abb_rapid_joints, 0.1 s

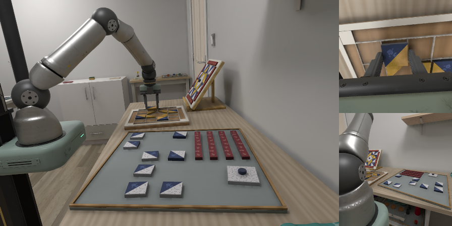R joints -24 46 33 91 -29 52 -22, 435 414 48, 0 0 -100, 100 -1 0, 51. Torso joints 471. Base. Camera 502 -781 337, 2 96 -27, 100 -4 -7
MoveAbsJ [-23.9,45.8,33.2,90.6,-29.4,52.5,-22.3], vmax, fine, tool0;
g_MoveTo 50.9;
Set_torso [471.1];
Set_base [0.0,0.0,0.0];

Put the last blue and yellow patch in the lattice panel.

MoveAbsJ [-23.8,45.8,33.2,90.6,-29.4,52.4,-22.3], vmax, fine, tool0;
g_MoveTo 48.9;
Set_base [-0.1,0.2,0.0];
